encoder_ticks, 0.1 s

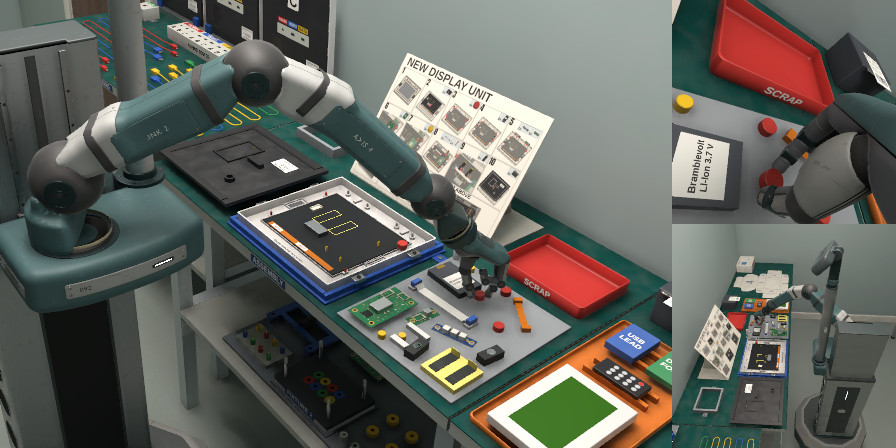R joints -57 53 79 11 -1, 424 592 34, 1 -1 -100, 53 85 0, 7, tips 15 31 124, 15 62 126, 7 44 70. Torso joints 575. Base. Camera 1170 -359 900, -66 53 -53, 61 79 4
1397,2650,2950,2170,2034,7,15,31,124,15,62,126,7,44,70,575,0,0,2048

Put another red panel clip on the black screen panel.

1378,2605,2998,2167,2031,0,15,36,123,16,58,125,7,44,69,575,0,0,2048
